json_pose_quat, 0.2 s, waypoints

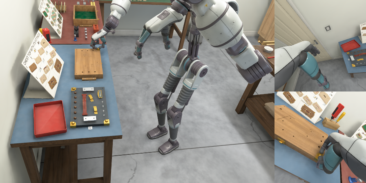R 461 -537 846, 0 2 -100, 95 -32 0, 3, tips 24 40 133, 27 72 136, 9 56 79. L 645 428 1415, 0 0 -100, -100 0 0, 119, tips 21 14 152, 30 -130 154, 6 -130 154. Base. Camera 1181 1109 1906, -45 -63 -64, -86 51 10
{"right": {"position": [0.461, -0.537, 0.846], "rotation": [0.006, -0.814, -0.581, -0.006], "gripper": 0.003, "thumb": [0.024, 0.040, 0.133], "index": [0.027, 0.072, 0.136], "middle": [0.009, 0.056, 0.079]}, "left": {"position": [0.645, 0.428, 1.415], "rotation": [0.001, 0.707, -0.708, 0.000], "gripper": 0.119, "thumb": [0.021, 0.014, 0.152], "index": [0.030, -0.130, 0.154], "middle": [0.006, -0.130, 0.154]}, "base": [0.000, 0.000, 0.000]}

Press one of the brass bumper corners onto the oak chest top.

{"right": {"position": [0.460, -0.537, 0.847], "rotation": [0.005, -0.813, -0.582, -0.004], "gripper": 0.004, "thumb": [0.024, 0.039, 0.133], "index": [0.028, 0.073, 0.135], "middle": [0.009, 0.055, 0.080]}, "left": {"position": [0.646, 0.428, 1.415]}}
